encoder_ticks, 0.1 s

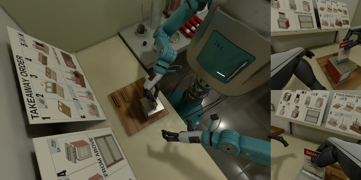R joints 23 24 -39 122 12 -76 70, 452 -62 240, 14 49 -86, 98 -18 5, 0, tips 16 42 124, 21 52 126, 2 51 124. L joints 77 52 -109 107 43 -13 88, 446 104 204, -15 -65 -75, -98 20 2, 96, tips 16 21 118, 21 -114 119, 4 -115 120. Torso joints 454. Base. Camera 671 111 883, -24 -37 -90, -81 58 -2
2314,2320,1602,3438,2188,1181,2850,0,16,42,124,21,52,126,2,51,124,2929,2644,807,3268,2543,1898,3047,96,16,21,118,21,-114,119,4,-115,120,454,0,0,2048

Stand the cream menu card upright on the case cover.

2301,2324,1597,3440,2168,1201,2850,0,23,81,99,18,25,112,5,40,117,2929,2644,807,3267,2543,1898,3047,96,16,21,118,21,-115,118,4,-116,120,454,0,0,2048
